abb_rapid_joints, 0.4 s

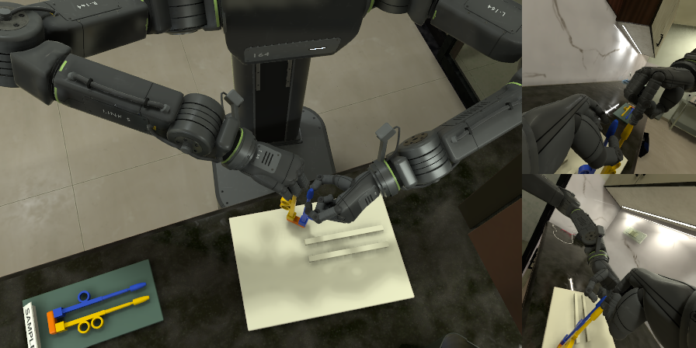R joints 130 54 -120 127 108 -23 9, 432 -51 201, 9 34 -94, 49 80 34, 0, tips 18 37 68, 14 40 105, 5 36 63, -8 34 56, -18 32 50. L joints 95 48 -100 117 121 -13 37, 449 -30 168, -37 -81 -45, -89 45 -7, 13, tips 14 -22 91, 14 -57 92, 6 -37 61, -8 -35 53, -18 -34 47. Torso joints 655. Base. Camera 715 -152 898, -40 6 -91, 14 99 0
T_ROB_R: MoveAbsJ [130.1,54.3,-119.8,127.4,107.7,-23.3,9.4], vmax, fine, tool0;
T_ROB_R: g_MoveTo 0.0;
T_ROB_R: Set_thumb [18.0,36.9,67.9];
T_ROB_R: Set_index [14.4,40.2,104.6];
T_ROB_R: Set_middle [4.8,36.4,62.9];
T_ROB_R: Set_ring [-8.0,34.0,55.6];
T_ROB_R: Set_little [-18.4,32.5,50.0];
T_ROB_L: MoveAbsJ [94.8,47.9,-100.3,116.6,120.9,-12.9,36.8], vmax, fine, tool0;
T_ROB_L: g_MoveTo 12.6;
T_ROB_L: Set_thumb [14.3,-21.7,91.0];
T_ROB_L: Set_index [14.2,-57.0,91.8];
T_ROB_L: Set_middle [5.7,-36.8,61.3];
T_ROB_L: Set_ring [-8.0,-35.1,53.0];
T_ROB_L: Set_little [-18.2,-34.0,46.7];
Set_torso [655.3];
Set_base [0.0,0.0,0.0];

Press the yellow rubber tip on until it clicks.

T_ROB_R: MoveAbsJ [129.8,53.8,-119.9,127.0,107.6,-23.2,9.5], vmax, fine, tool0;
T_ROB_R: Set_thumb [17.9,37.0,67.9];
T_ROB_R: Set_index [14.5,39.9,104.5];
T_ROB_R: Set_middle [4.8,36.4,62.8];
T_ROB_R: Set_ring [-8.2,33.3,56.3];
T_ROB_R: Set_little [-18.4,32.5,49.9];
T_ROB_L: MoveAbsJ [92.0,49.7,-96.8,115.9,122.8,-16.0,33.6], vmax, fine, tool0;
T_ROB_L: g_MoveTo 12.7;
T_ROB_L: Set_index [14.8,-57.1,91.1];
T_ROB_L: Set_middle [5.7,-36.8,62.2];
T_ROB_L: Set_ring [-8.0,-33.9,56.0];
T_ROB_L: Set_little [-17.3,-33.0,50.4];
Set_base [0.0,-0.2,0.0];
